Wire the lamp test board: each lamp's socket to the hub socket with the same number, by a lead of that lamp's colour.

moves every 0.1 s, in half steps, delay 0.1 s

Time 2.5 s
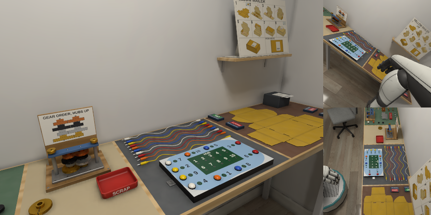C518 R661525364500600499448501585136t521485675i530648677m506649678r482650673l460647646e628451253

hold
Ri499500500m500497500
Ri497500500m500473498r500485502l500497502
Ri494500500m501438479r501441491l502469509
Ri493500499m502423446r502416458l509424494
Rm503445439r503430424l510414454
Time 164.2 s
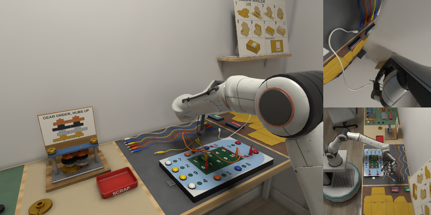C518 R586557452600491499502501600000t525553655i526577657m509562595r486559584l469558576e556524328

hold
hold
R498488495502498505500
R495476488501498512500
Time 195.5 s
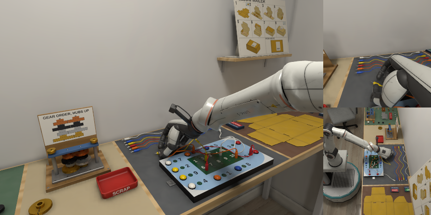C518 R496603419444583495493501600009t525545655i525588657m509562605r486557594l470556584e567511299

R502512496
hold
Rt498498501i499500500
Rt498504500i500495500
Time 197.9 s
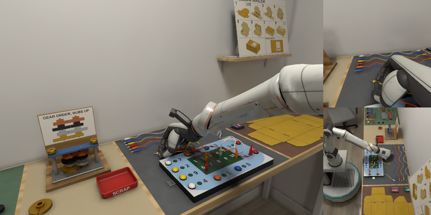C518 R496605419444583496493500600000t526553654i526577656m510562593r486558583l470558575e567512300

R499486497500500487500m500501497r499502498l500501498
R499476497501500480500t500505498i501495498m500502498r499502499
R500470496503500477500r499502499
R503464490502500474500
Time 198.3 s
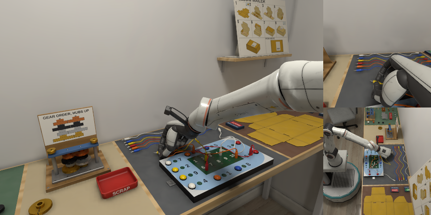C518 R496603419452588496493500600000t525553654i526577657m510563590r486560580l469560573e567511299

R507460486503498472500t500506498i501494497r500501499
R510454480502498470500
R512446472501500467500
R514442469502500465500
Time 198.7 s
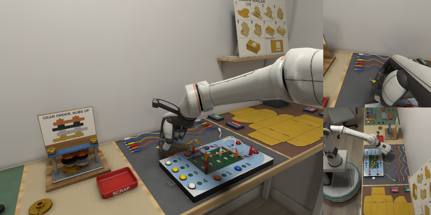C518 R499596416471596498493500600000t524554655i526577657m510564589r486561580l469560573e567511295

R517440468503500463500
R517446468501498462500
R516452465501498462500
R516458465501500462500
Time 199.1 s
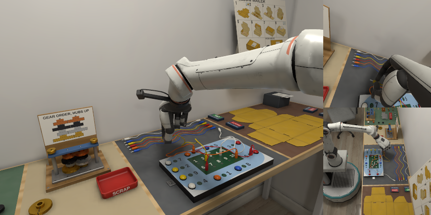C518 R503584410496600501493499600000t524554655i526577657m510564589r486561579l469560572e568510290

R516464465501500462500
R515474467500498462500
R515482467500498462500
R516488465500500462500
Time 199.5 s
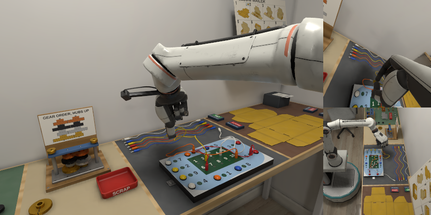C518 R508575404523597503493499600000t524554655i526577657m510564589r486561579l469560572e567510290

R516494465500500462500
R515500467499500463500
R517506466499500463500
R517510466500500462500
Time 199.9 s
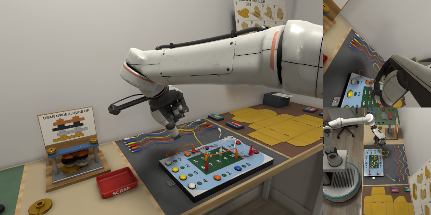C518 R512573397548587505493499600000t524554655i526577657m510564589r486561579l469560572e564511291

R515518467500500462500
R512528472500500462500
R509544482500500466500
R506556489500502470500
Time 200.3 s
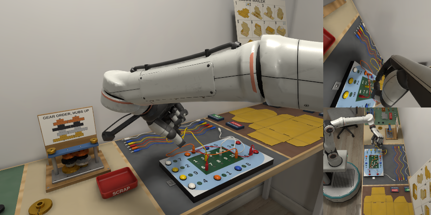C518 R516575391570571506492499600000t524554655i526577657m510564589r486561579l469560572e559511293

R503556495499502475500
R501548498500500482500
R503534499499500488500
R503518499499500493500t501505497i501495497
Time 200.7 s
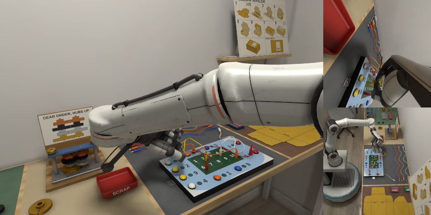C518 R517586390582557506493499600000t524554655i526577657m510564589r486561579l469560572e551514297

R503508499
Rt501503498i501497498
Rt500502499m500499503r500500502l501499502
Rm500499504r500499503l501498503
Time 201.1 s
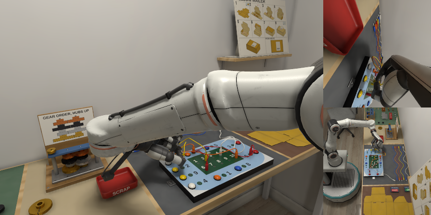C518 R517588390584554506493500600000t525553654i526577657m510564589r486561579l469560572e549514298

Rm500499504r500499503
Ri500498499m500500503r500499502l501499502
hold
hold
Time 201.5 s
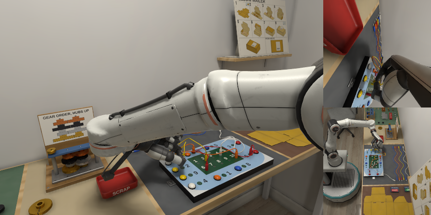C518 R518588390584554506493500600000t525553654i527577657m510563593r486559583l469558575e550514298

R503502499501500498500
R505506498502500496500
R507508499505500496500
R507506499505500496500
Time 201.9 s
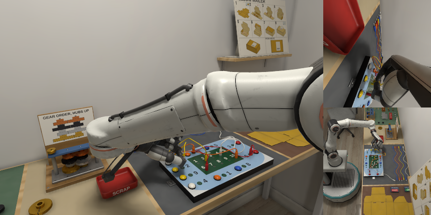C518 R518589389585553506493499600000t525553654i526577657m510563594r486559584l470558576e549514298

R504508500502500496500
R502508501
R500508500
R501508498
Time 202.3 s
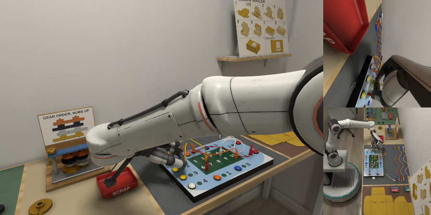C518 R519591390586551507493498600000t525553654i526577657m510563594r486559584l470558576e548515299

R499504497501500503500
R498500499500500504500
R496498500500500504500
R496498500500500504500
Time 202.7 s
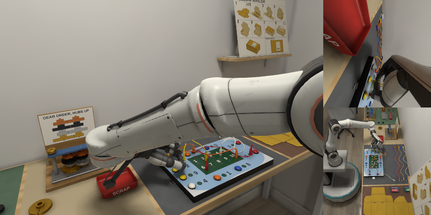C518 R518592389585552508493497600000t524553654i526578657m510563594r486559584l470558576e548515299

hold
R501498498499500502500
hold
hold
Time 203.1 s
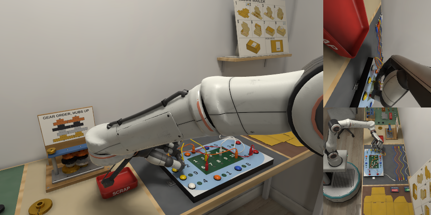C518 R517592389584554507493498600000t524553654i526578657m510563594r486559584l470558576e548515299

hold
R504500497510500503500t501505498i501495498r500500501
R505500496520500506500t501507497i501493497m500500499r499501499l500501499
R503504495i501493496m500501497r499501497l500501498
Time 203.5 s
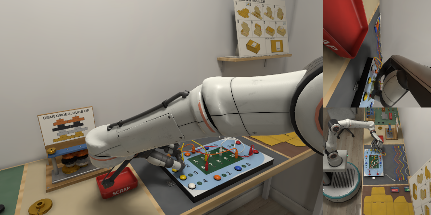C518 R517592389583554510493492599000t524553654i526578657m510563594r486559584l470558576e548515299

R501508498504500502500t502509496i502491495m500501496l500501497
R502510501t502510495i502490494r500501497
R503510499t502512494i502489493
R503506499t502513493i502487492m500500499
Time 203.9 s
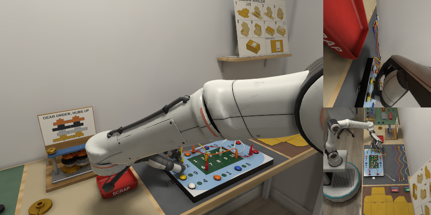C518 R517593389583555512493488599000t524554654i526577657m510564590r486560580l469559573e549514298

Rt503515493i503486492
Ri503485491l500501499
hold
Rr500501499
hold
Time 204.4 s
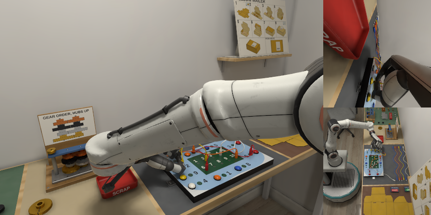C518 R517594389582555512493488599000t523554654i526578657m510564590r486561579l468560572e548515298

hold
R503500499t502508497i502492496
R503498499t499500500i500499500
Rt500499500i500501500
R504496500t500498500i500502500
R507490499t500497500i499503500
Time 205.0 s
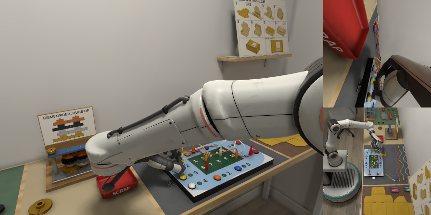C518 R517594389583555512493489599000t523553654i526578657m510564590r486561579l468560572e548515298

R509486500t500496500i499503500
R509484500501500503500t500496500i499506499m500499506r500498505l501498505
R509486500t501498500m499498510l500499505
R507492499i500503499m499498511r500497510l500498504
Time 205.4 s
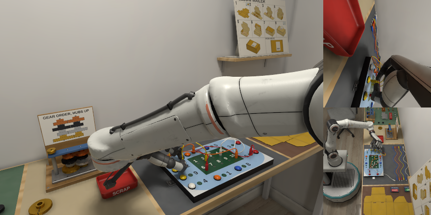C518 R518591389582556512493488599003t523549654i525584657m510563593r486560582l469558575e550514297

Rm500500503r500499506l501497505
Ri500499500m500500503r500500505l501499504
Rt500506500i500495500m500500505r500499505l501499507
Rt500505500
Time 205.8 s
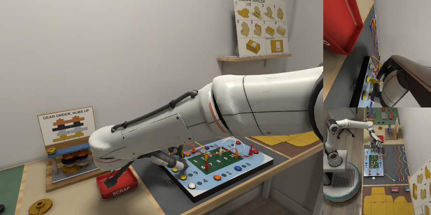C518 R519591389582556512493488599003t524549655i525585656m509562600r486558590l469556580e551514297

Ri501495500l501499503
Rt500503500i501495500
Ri501495500m500501501
Rt500503500i500495500
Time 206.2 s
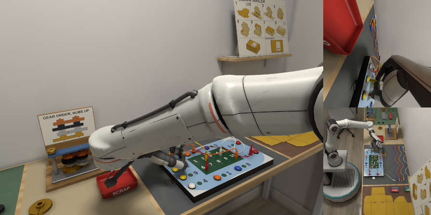C518 R519590389582556512493488599000t524554655i526579657m509561605r486557594l470555584e551514297

Rt500501499i500498499
Rt501507497i501492496m500500496r500501497l500501497
Rt502512494i502488493r500500496l501500496
Rt502512494i502488493m500500495r500500496l501501496
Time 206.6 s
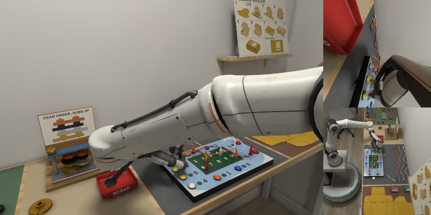C518 R519590389582556512493488599000t524555655i526577657m509562603r486557592l470556583e551514297

R503502499m500500495r500500496l501501496
R503506499t502512494r500500496
R503510499m500500496r500501496l500501497
R505514498m500500496r500501496l500501497
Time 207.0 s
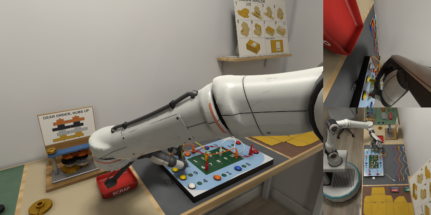C518 R519591389582556512493488599000t523556654i526576656m509562597r486557587l470557578e551514297

R505518498
R506520497m500500496r499501496l500501497
R508518497i502489495m500500496l500501497
hold
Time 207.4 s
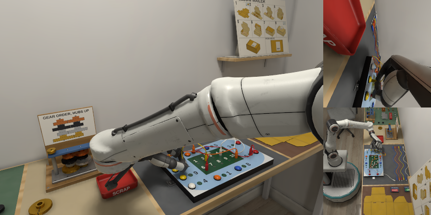C518 R519593389582556513493488599000t522556654i526577656m510562593r486558582l469558575e551514297

R505512498498500499500m500501497r500502498l500501498
hold
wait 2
R506508497t504509496i502490496m500501500r499501499
R506504497t503508496i501491496
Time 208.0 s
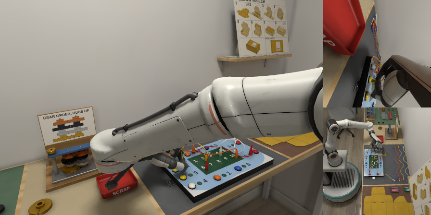C518 R519593389581557513493488599000t522556654i526577656m510563589r486560580l469560572e551514297

R506502497t503505497i501495497m500500503r500500502l501499502
R506500497t502497499i500503499m499498511r500498505l502497507
R505500498t501492501i499508501m499498509r500497511l502495509
Rt501492501i499508501m499499512r500498507l501497509
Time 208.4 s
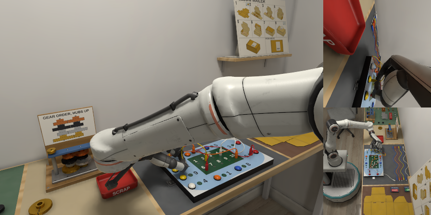C518 R519592389582556512493488599000t524556653i526578655m509563593r486560582l469558575e551514297

R496496498t500494501i499506501
R488488498i499502500m500499505r500500503
R479470498m500501502l500500502
R474452498499502502500t500498501i500501500m500501501r500500503
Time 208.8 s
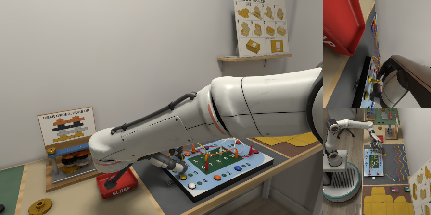C518 R518591389582556512493488599005t524548654i525587657m509561604r486558590l470555583e550514297

R483436498500508509500t500498500r500500503
R495428502498514517500
R508432511498518521500t500499500
R517444520499522524500
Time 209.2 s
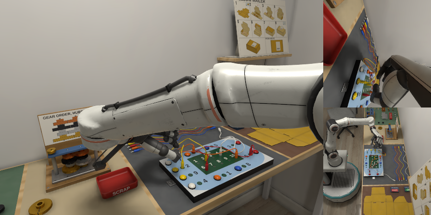C518 R513579389578562508499488599008t524546654i525588657m509562605r486557594l470555585e551514296

R529464531501522525500
R540478545501522525500
R545486553503522524500
R543488552506522523500
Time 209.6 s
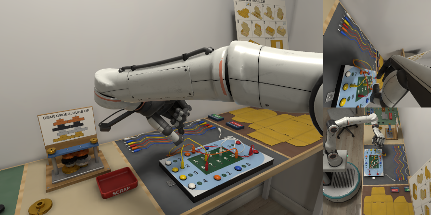C518 R518571395565576495518491598008t524545655i525588657m509562605r486557594l470555585e553513299

R544488550508524524500
R544488550508522524500
R546490551508522524500
R546492551510522523500
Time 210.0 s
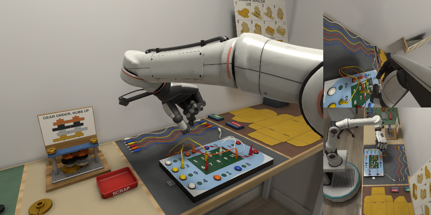C518 R527570405549587488537492593008t524545655i525588657m509562605r486557594l470555585e555514303

R544494550511522522500
R544496550513522523500
R544500550513522523500
R543502547514524521500
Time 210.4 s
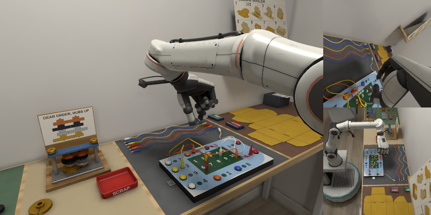C518 R535569417530595488554494584008t524545655i525588657m509562605r486557594l470555585e557515307

R543504547517524520500
R545508548518524518500
R543510547518524518500
R542514549519524519500
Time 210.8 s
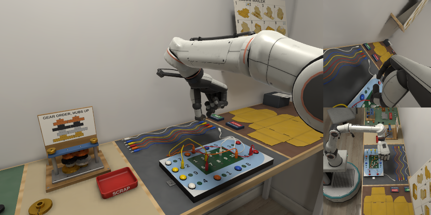C518 R544571428513599494569495572008t524545655i525588657m509562605r486557594l470555585e560515311

R542516549520522517500
R541520546519522515500
R541524546521524516500
R541524546521524516500
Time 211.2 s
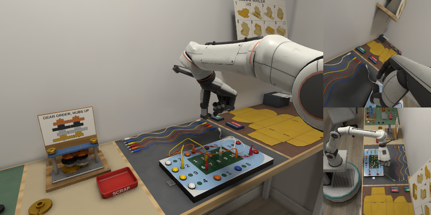C518 R552575440499600507582497558008t524545655i525588657m509562605r486557594l470555585e562516315

R541524546522524514500
R541528546523526512500
R539528547524526510500
R540526545526526511500
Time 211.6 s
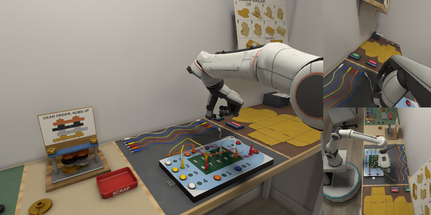C518 R561581451491597523591498541008t524545655i525588657m509562605r486557594l470555585e564518318

R533530540525524508500
R528534533526524507500
R515542519526524507500
R504542505524522506500
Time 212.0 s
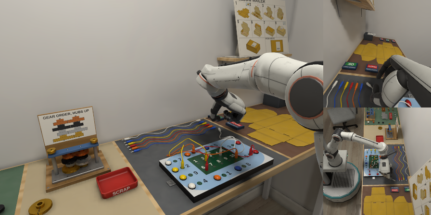C518 R569588462491590542597499523008t524545655i525588657m509562605r486557594l470555585e564520322

R499534497517518502500
R499520497511512501500
R499510497
hold
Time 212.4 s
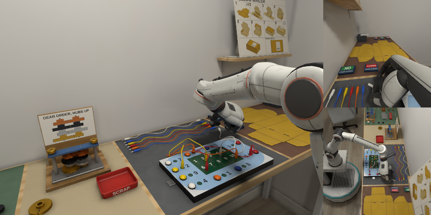C518 R569595464495583555600500510008t524545655i525588657m509562605r486557594l470555585e563520323

R501498498500500500500
hold
hold
hold
R500500509
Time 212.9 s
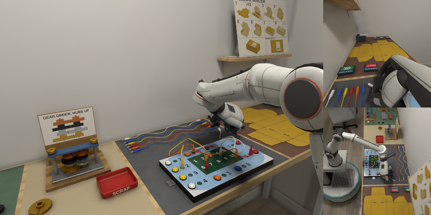C518 R569595464495583556600500509008t524545655i525588657m509562605r486557594l470555585e563520323

R501504521
R501516528
R501524528
R500532518
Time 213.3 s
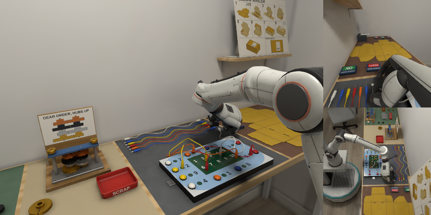C518 R569598468495583555600500509008t524545655i525588657m509562605r486557594l470555585e563522327

R500534504
R501528498
R502520496
R501508498
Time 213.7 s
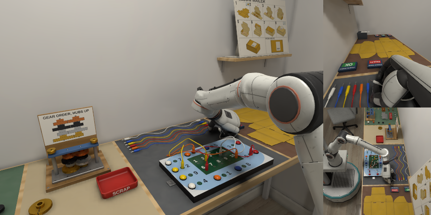C518 R569605470495583556600500509008t525545655i525588657m509562605r486557594l470555585e562525331

hold
Rt500503500i500497500
Rt500505500i500495500
hold
Rt499504500i500496500
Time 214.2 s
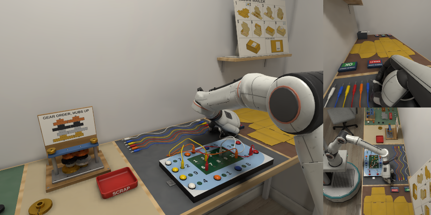C518 R569605470495583556600500509003t525548654i526585656m509562605r486557594l470555585e562525331

Ri500496500
Rt499502500i500496500
Rt499503500i500495500
Rt499503500
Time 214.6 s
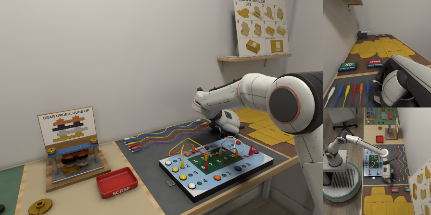C518 R569605470495583556600500509000t525551654i526581656m509562605r486557594l470555585e562525331

Rt499504500i500495500
Rt499499500i500499500
Rt499501499i500498499r500500499l501500499
Rt500503498i501496497m500500496r500500496l501501497
